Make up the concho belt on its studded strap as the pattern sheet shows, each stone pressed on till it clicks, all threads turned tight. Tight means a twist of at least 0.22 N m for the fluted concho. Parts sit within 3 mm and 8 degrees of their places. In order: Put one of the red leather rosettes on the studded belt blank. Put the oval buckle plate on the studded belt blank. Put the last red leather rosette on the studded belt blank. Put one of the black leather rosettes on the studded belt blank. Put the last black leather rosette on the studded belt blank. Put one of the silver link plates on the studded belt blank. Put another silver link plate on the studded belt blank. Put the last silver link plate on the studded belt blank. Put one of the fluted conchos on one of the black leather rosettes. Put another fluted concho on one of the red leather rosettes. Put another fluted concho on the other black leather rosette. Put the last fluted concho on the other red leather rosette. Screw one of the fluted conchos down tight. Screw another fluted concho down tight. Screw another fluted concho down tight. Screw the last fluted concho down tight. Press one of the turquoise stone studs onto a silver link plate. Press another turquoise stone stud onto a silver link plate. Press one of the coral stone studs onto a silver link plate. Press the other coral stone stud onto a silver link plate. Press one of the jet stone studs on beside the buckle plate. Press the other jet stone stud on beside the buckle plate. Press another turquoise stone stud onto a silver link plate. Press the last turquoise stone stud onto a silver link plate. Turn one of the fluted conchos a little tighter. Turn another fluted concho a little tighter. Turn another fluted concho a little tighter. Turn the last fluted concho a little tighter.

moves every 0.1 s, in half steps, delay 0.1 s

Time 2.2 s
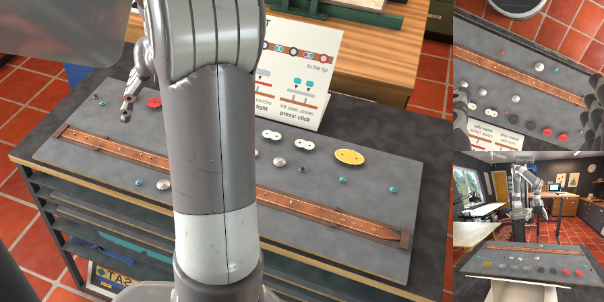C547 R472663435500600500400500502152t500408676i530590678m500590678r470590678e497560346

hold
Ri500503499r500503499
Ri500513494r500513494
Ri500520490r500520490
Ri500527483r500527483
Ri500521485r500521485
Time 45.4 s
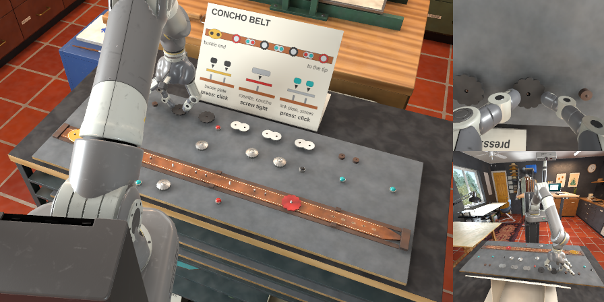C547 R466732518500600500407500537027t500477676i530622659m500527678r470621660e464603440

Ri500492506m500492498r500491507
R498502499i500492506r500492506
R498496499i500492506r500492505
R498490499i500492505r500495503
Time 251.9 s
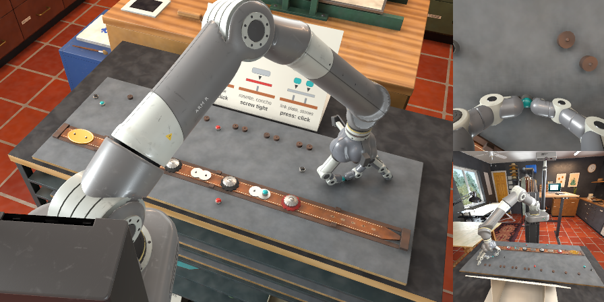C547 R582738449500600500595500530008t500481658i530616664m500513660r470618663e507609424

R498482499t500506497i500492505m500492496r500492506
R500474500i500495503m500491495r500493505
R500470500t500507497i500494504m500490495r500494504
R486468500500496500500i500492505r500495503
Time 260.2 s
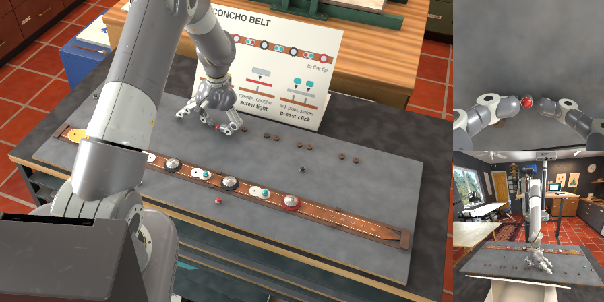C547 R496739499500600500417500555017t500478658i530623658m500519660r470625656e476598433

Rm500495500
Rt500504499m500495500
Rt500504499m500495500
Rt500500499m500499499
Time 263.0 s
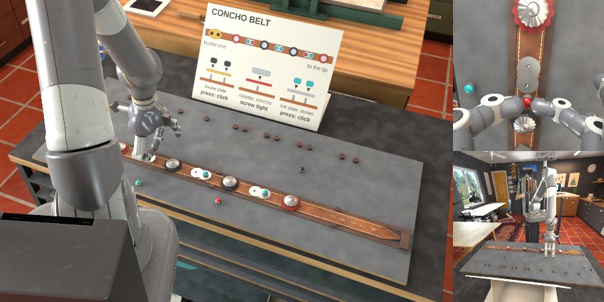C547 R452731466500600500535500594007t500482658i530595676m500513660r470594677e438577417

hold
R493506503
R487512506501500498500
R487514506
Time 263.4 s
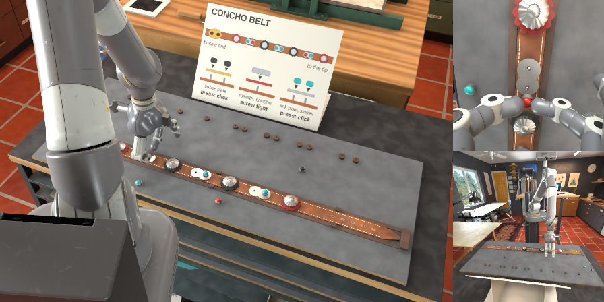C547 R451732467500600500535500594007t500482658i530595677m500513660r470594677e438577417

R491512503
R497512501
R500510500
R500510500
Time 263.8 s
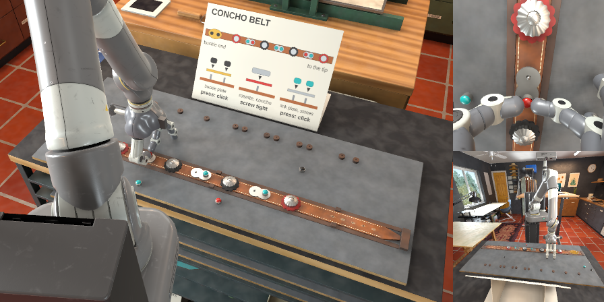C547 R449735467501600500535500594007t500482658i530595677m500513660r470594677e436579419

R500512500
hold
hold
hold
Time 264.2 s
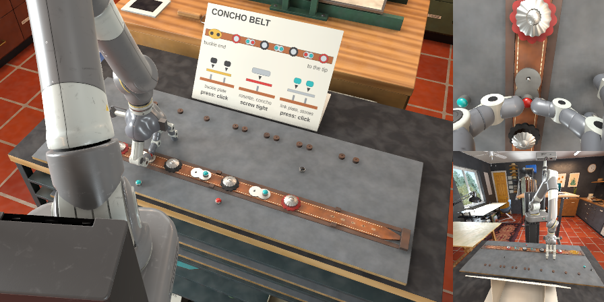C547 R449736467501600501535499594007t500482658i530595677m500513660r470594677e437580421

R500508500
R500512500
R500516500
R500518500
R500520500
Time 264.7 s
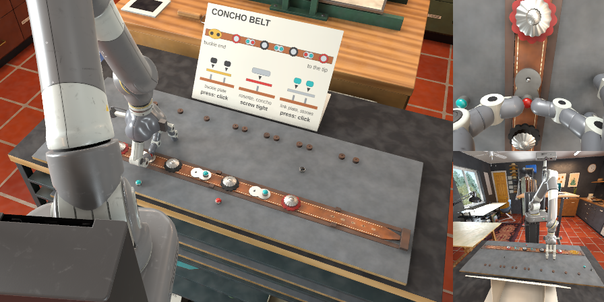C547 R449736467501600501535499594008t500482658i530595676m500513660r470595677e437581421

R500520500
hold
hold
R499510502t500503499m500494498
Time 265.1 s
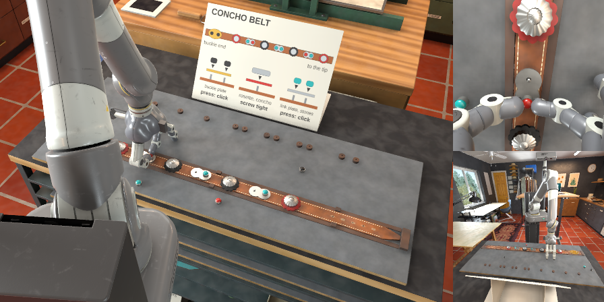C547 R449737467501600502535497594008t500482657i530596676m500513659r470595676e437581421

R499504502t500500501m500499500
R500502500t500498500m500501500
R500500500t500497500m500503500
R500494500t500495500m500505500
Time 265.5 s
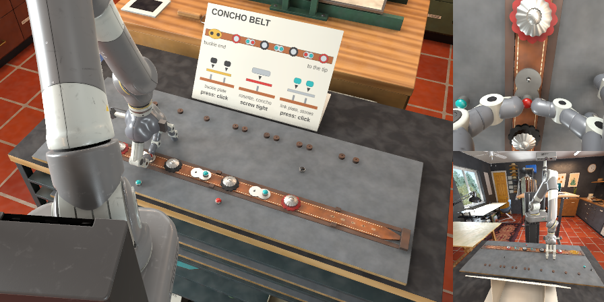C547 R449736467501600502535498594009t500481657i530595676m500514659r470595676e437581421

R500488500t500495500i500506497m500508500r500506497
R500480500i500518490r500518490
R501470498499504502500r500521487
R511460491499516502500i500516489m500502501r500516489
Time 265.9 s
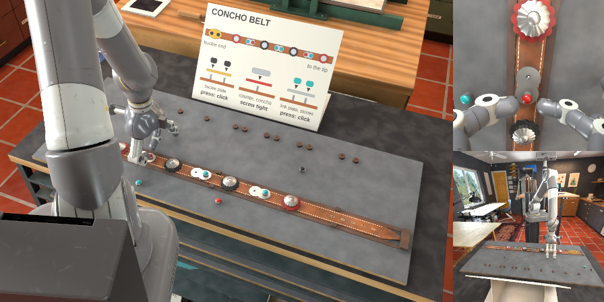C547 R449733467500600501535499594021t500476657i530607671m500521659r470606671e437579419

R525454481500530500500t500499501i500511491r500513490
R540460469500552500500i500511491r500509493
R555472457500568500500r500507495
R571486447500578500500
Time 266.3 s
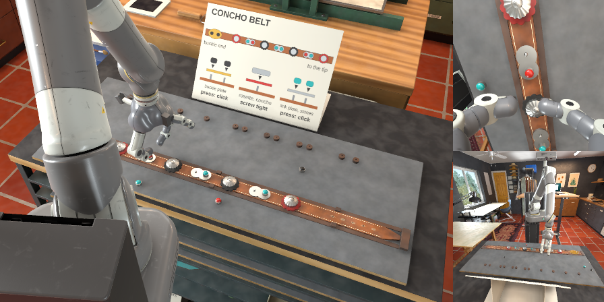C547 R456724462500600501562499578024t500475658i530622659m500522660r470622659e437573411

R584496435499584502500
R588500429499586502500i500501499
R590500430498584499500
R589500432498584499500
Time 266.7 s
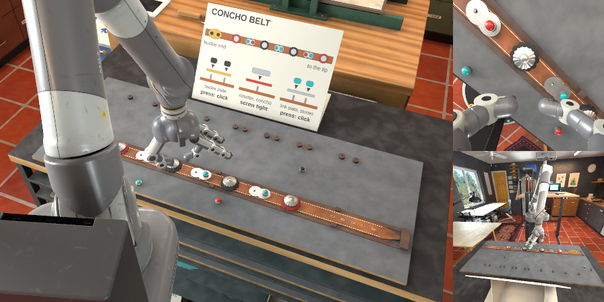C547 R474723448500600501597500525024t500475658i530624657m500522660r470625657e442570407

R586504432498584499500
R576512440500580500500
R561522452500574500500
R545534465498558499500e518528541
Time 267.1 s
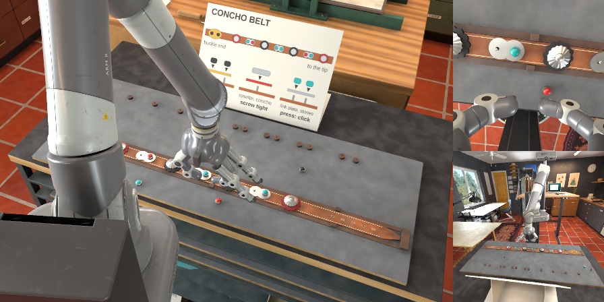C547 R492725434499600501593501463024t500475658i530625657m500522660r470625657e448570408

R530542477498538499500
R515528488499518497500
hold
R498498499500500500500
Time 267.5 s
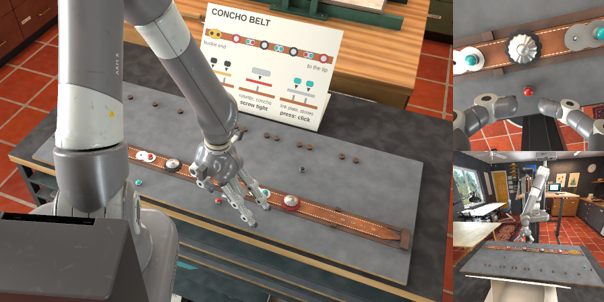C547 R498731430500600500581500441024t500475658i530625657m500522660r470625657e453575415

hold
hold
R502514501
R503528499
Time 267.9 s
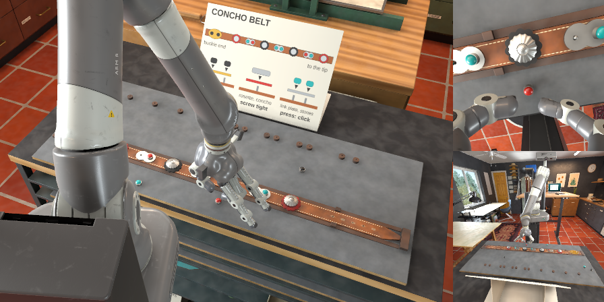C547 R498731430500600500581500441024t500475658i530625657m500522660r470625657e453575415

R504530501
R503526499
R500520500
R500512500
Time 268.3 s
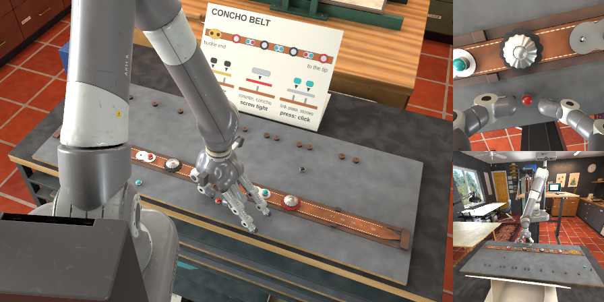C547 R498738430500600500581500441024t500475658i530625657m500522660r470625657e457578420

R500506500
hold
hold
hold
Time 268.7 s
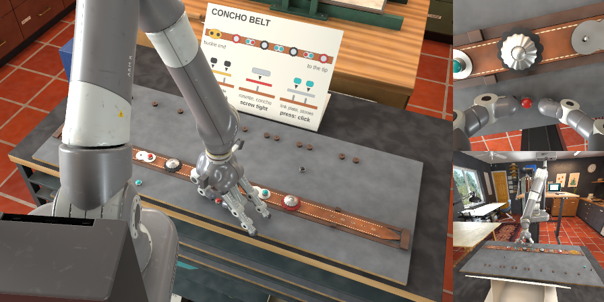C547 R498739430500600500581500441024t500475658i530625657m500522660r470625657e459580421

Rt500505500m500495500
hold
Rt500505500m500495500
Rt500504500m500495500
Rt500503500m500495500
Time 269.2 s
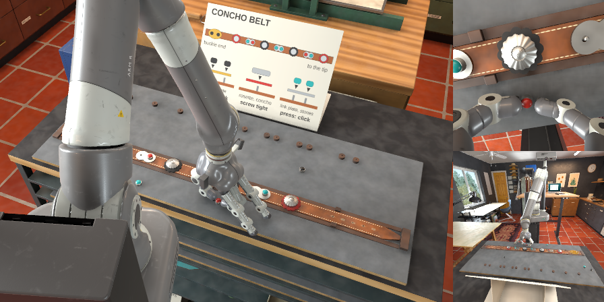C547 R498739430500600500581500441014t500480658i530625657m500517660r470625657e459579421

Rt500503500m500495500
Rt500504500m500498500
Rt500501499i500499501m500497498
Rt500502498i500495504m500495497r500497502
Ri500493506r500495504
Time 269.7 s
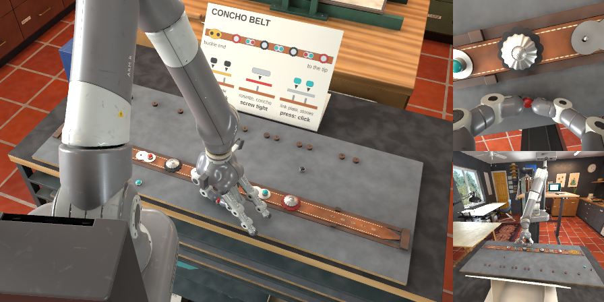C547 R498739430500600500581500441009t500482659i530625657m500514661r470625657e459579421

R500498500t500503498i500492506m500494497r500493506
R500494500i500492506m500494498r500492506
R500488500i500493505r500492506
R500484500t500504498i500494505m500494497r500494504
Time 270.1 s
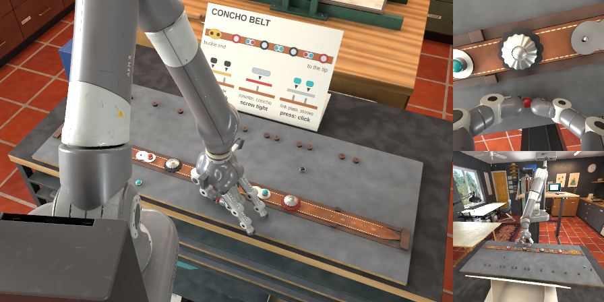C547 R498738430500600500581500441008t500482658i530616664m500513660r470617663e458579420

R500480500t500505497i500493505m500493496r500493505
R500474500i500494504m500492496r500492505
R506466502500508500500t500506497m500491496r500493505
R517462507500522500500i500496502m500490495r500494504
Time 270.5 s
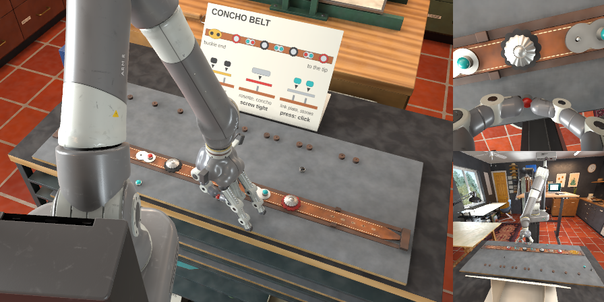C547 R498734430500600500581500441008t500482658i530608670m500513660r470608669e455576417

R534464513500544500500t500507497i500495503r500494503
R551472522500566500500t500507496i500494503r500497501
R561488524500578500500i500494503r500497501
R565506524499582502500i500495502r500495502
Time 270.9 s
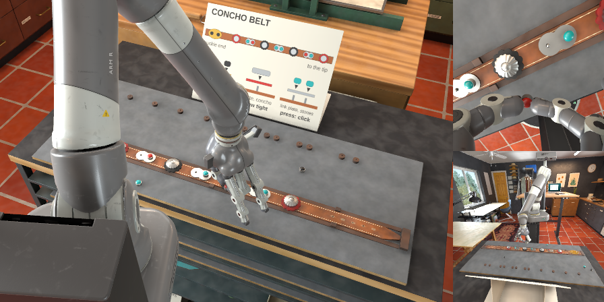C547 R505726432500600501557501418007t500482658i530602673m500513660r470601674e450576417

R558518522500572500500i500495502r500494503
R542528516500552500500
R525524509501532498500
hold
